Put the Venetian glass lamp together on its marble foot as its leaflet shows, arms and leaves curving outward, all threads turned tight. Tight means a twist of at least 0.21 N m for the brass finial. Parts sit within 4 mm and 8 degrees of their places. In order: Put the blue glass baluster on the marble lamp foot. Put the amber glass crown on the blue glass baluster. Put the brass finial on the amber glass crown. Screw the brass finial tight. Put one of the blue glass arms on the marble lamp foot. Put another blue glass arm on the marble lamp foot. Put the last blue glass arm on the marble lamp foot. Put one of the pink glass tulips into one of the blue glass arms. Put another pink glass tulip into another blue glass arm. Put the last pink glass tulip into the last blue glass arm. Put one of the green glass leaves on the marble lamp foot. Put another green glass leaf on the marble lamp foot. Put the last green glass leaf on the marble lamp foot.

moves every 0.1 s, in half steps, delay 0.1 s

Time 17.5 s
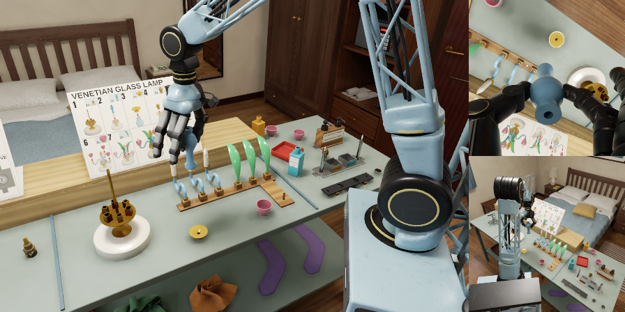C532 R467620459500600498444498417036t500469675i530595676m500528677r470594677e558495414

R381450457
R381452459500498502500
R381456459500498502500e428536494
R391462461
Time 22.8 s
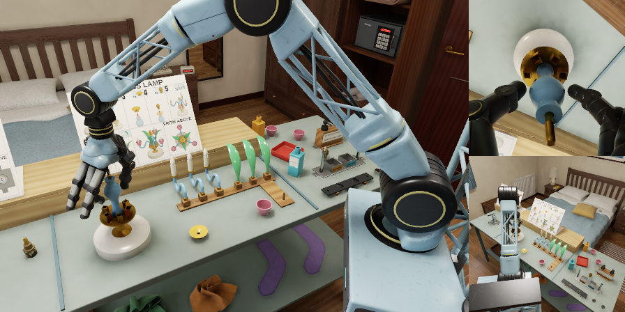C532 R417651440498600496446495416062t500457675i530614665m500542677r470612667e515522419

R500476500t500495500m500504500r500508493
R500456500m500504500e514482486
R503444495r500502498e520478483
R508450487i500501499
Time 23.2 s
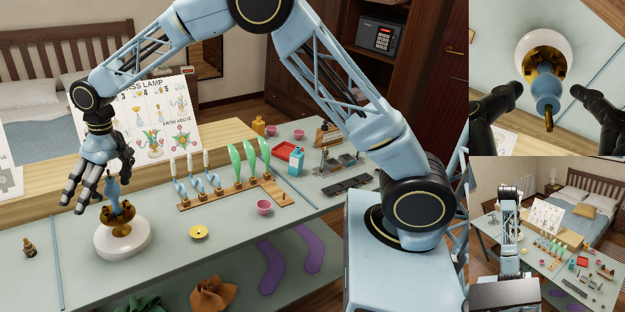C532 R417646440498600496446495416069t500453675i530624658m500545678r470623658e517521418

R529474476
R551502464
R582532464
R601554471
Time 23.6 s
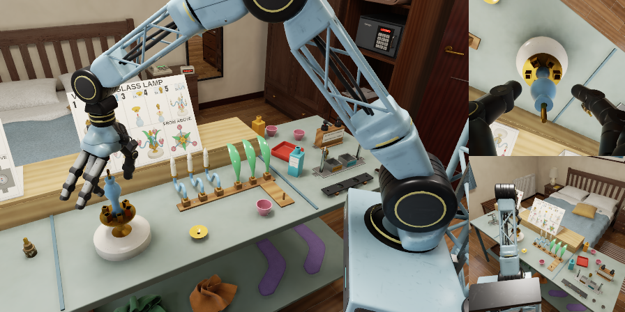C532 R423641435498600496446495416072t500451675i530625657m500546678r470624657e523515414

R613568486500502500500
R617572495
R614576506
R612576518502502498500
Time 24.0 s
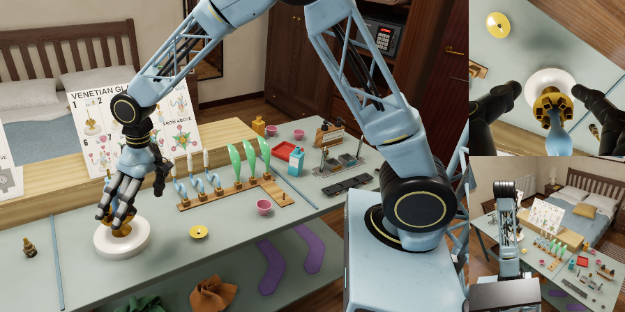C532 R445654432497600496445495416072t500451675i530625657m500546678r470624657e532508413

R607578529
R599576538
R579572545
R555566547
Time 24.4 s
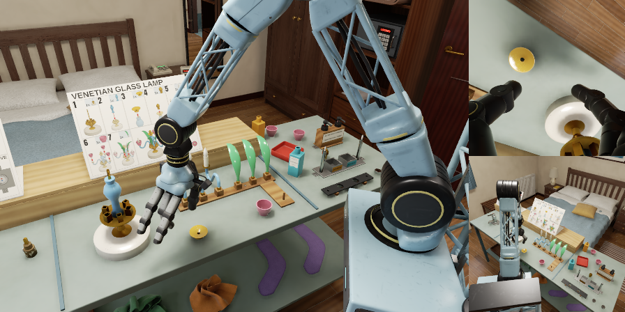C532 R465668436498600497445496417072t500451675i530625657m500546678r470624657e534507418

R531558534
R513546518
R503526506
hold
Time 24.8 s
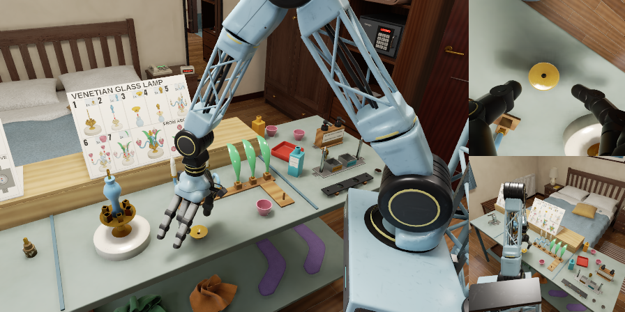C532 R476683444498600496445496417072t500451675i530625657m500546678r470624657e530512426

hold
hold
R500516502
R502530502
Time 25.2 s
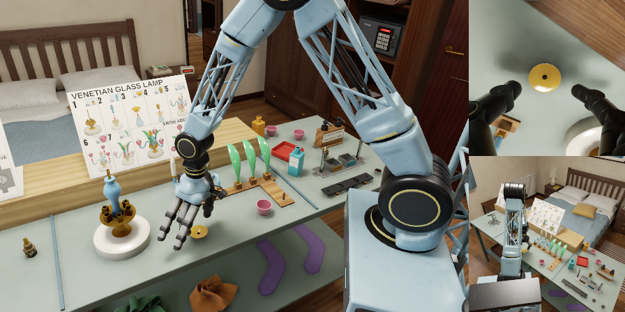C532 R476684444498600497445496417072t500451675i530625657m500546678r470624657e530513427

R502540500
R500538500
R500534500
R500526500
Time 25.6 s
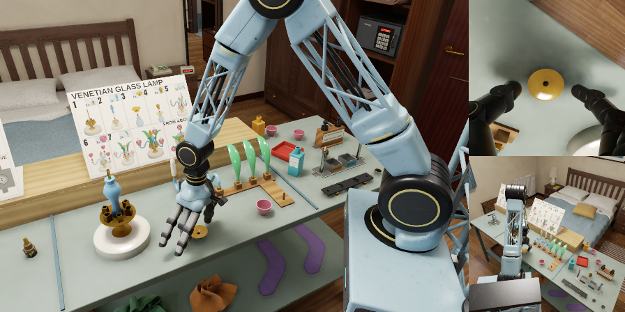C532 R476690445498600497445496417072t500451675i530625657m500546678r470624657e525518429

R500514500
hold
hold
hold
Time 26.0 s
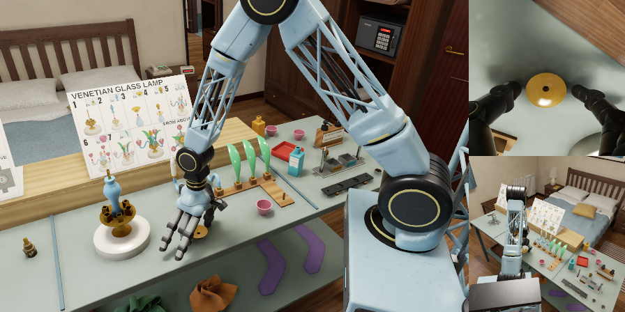C532 R476694445498600497445496417072t500451675i530625657m500546678r470624657e523520430

R502500500498502500500t500503500m500497500
Rt500507500m500493500
R500502500t500510500m500490500
Rt500512500m500489500
R500500500t500511500m500488500
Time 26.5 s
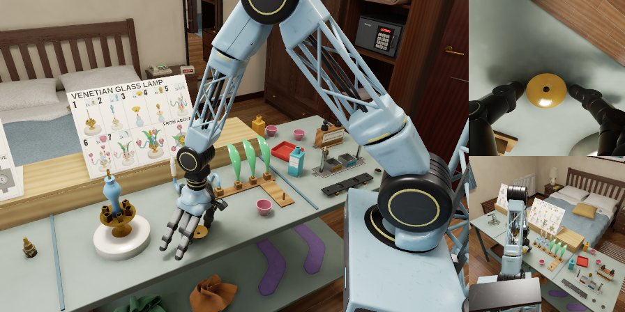C532 R476695445498600496444496417061t500457675i530625657m500541678r470624657e523520431

Rt500511500m500488500
Rt500501500i500499501m500497499
Rt500500499i500496504m500497498r500496504
Rt500503499i500493506m500493497r500493506
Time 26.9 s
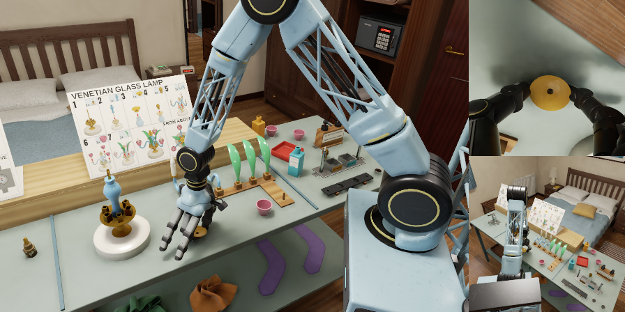C532 R476695445498600496444496417041t500466676i530625657m500530678r470624657e523520431

Ri500493506r500493506
Rt500507499i500492506m500491498r500492506
Rt500507499i500492506r500492506
R500496500t500507499i500492506m500491498r500492506e499496492
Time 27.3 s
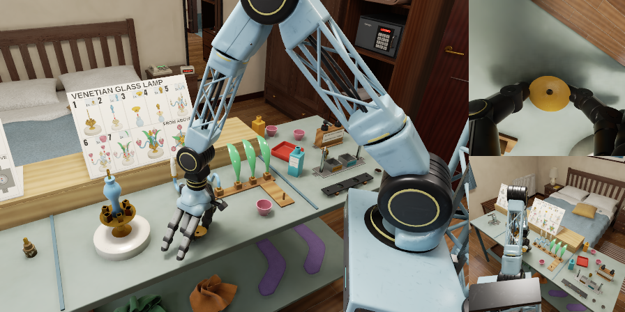C532 R476695445498600496444496417039t500466675i530617664m500528677r470617664e523520431

R500480500i500492505m500490498r500492505
R498458498i500492505m500489498r500492505
R494434499r500492505
R486416498502500500500i500494503r500492504
